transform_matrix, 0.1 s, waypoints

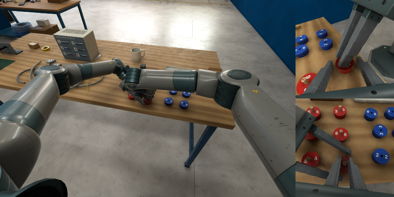R 651 169 43, 49 -7 -87, -14 -99 0, 20. L 651 175 22, -29 -79 -54, -94 34 0, 69. Camera 134 24 597, 66 18 -73, 27 -96 0
right matrix: 0.858 -0.138 0.494 0.651 -0.119 -0.990 -0.068 0.169 0.499 0.000 -0.866 0.043; gripper: 0.020
left matrix: -0.185 -0.940 -0.288 0.651 -0.511 0.342 -0.789 0.175 0.840 0.001 -0.543 0.022; gripper: 0.069

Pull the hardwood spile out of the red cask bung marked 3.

right matrix: 0.858 -0.137 0.495 0.651 -0.119 -0.991 -0.068 0.168 0.499 0.000 -0.866 0.044; gripper: 0.000
left matrix: -0.185 -0.940 -0.287 0.651 -0.511 0.342 -0.788 0.176 0.839 0.001 -0.544 0.022; gripper: 0.029
